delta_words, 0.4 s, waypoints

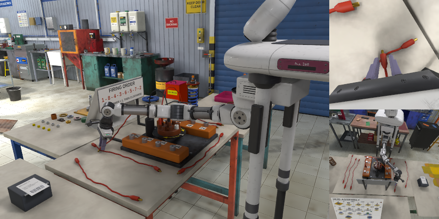R -364 631 1322, -27 96 8, -44 -20 87, 28. Base. Camera 662, -1 31 95, 100 4 0

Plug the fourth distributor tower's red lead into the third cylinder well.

R left 1 down 4 tipaway 1 B500500500
